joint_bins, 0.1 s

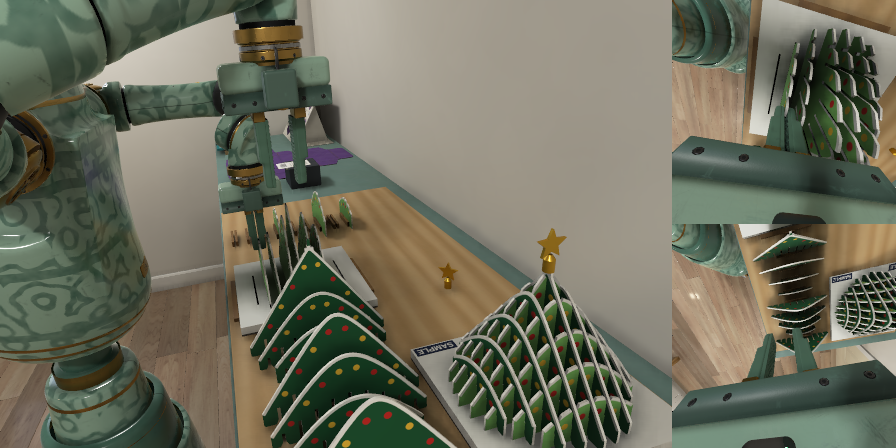R joints 140 67 -112 107 -115 130 -99, 404 -360 338, -1 1 -100, 100 3 -1, 24. L joints 96 6 -97 102 117 -97 36, 374 -48 126, 0 -4 -100, 100 0 0, 2. Torso joints 346. Base. Camera 347 -852 472, 20 90 -38, 97 -25 -8

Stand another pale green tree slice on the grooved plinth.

128 128 128 128 128 128 128 55 127 128 128 128 127 128 128 0 128 128 128 128
